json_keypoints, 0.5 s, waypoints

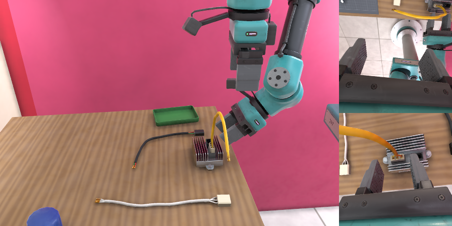R 560 122 94, 78 10 -61, 13 -99 0, 49. L 550 291 328, 0 0 -100, 0 -100 0, 94. Camera 640 866 548, 8 -88 -47, -100 -7 -3
{"right": {"points": [466.2, 109.3, 167.3, 555.5, 155.8, 93.6, 564.6, 87.9, 93.5]}, "left": {"points": [549.9, 291.4, 447.9, 549.9, 234.4, 327.9, 549.9, 348.4, 327.9]}}

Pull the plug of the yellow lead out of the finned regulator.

{"right": {"points": [503.0, 111.5, 136.9, 592.4, 158.1, 63.3, 601.5, 90.1, 63.2]}}
